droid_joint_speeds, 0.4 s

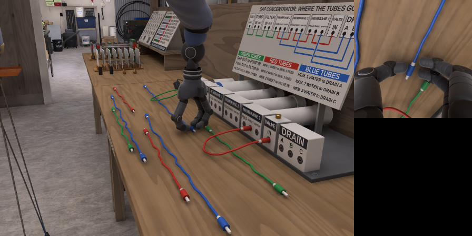R joints 84 61 -109 103 -67 -8 125, 670 -459 6, -1 0 -100, 99 10 -1, 22, tips 0 -23 159, 15 22 160, -15 22 160. Torso joints 826. Base. Camera 63 -1277 391, 53 79 -32, 83 -56 0

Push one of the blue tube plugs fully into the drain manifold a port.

[-0.02, -0.01, 0.00, -0.01, 0.01, -0.02, 0.00, 0.85, 0.000, 0.000, 0.000, 0.000, 0.000, 0.000, 0.000, 0.000, 0.000, 0.000, 0.000, 0.000, 0.000]
